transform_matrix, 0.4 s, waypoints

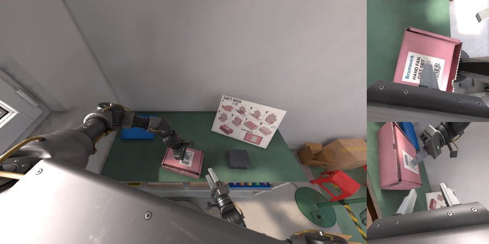R 348 -55 947, 80 57 -18, 21 0 98, 60. L 426 88 887, 1 -42 -91, -100 -4 0, 0. Base. Camera 124 21 1625, 60 18 -78, 29 -96 0
right matrix: -0.561 0.212 0.800 0.348 0.819 0.003 0.574 -0.055 0.120 0.977 -0.176 0.947; gripper: 0.060
left matrix: 0.033 -0.999 0.014 0.426 -0.906 -0.036 -0.422 0.088 0.422 0.001 -0.907 0.887; gripper: 0.000
base: 0.000 0.000 0.000

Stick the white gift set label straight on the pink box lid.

right matrix: -0.560 0.212 0.801 0.347 0.820 0.003 0.572 -0.057 0.119 0.977 -0.175 0.947
left matrix: 0.032 -0.999 0.013 0.397 -0.906 -0.035 -0.422 0.087 0.422 0.002 -0.907 0.876
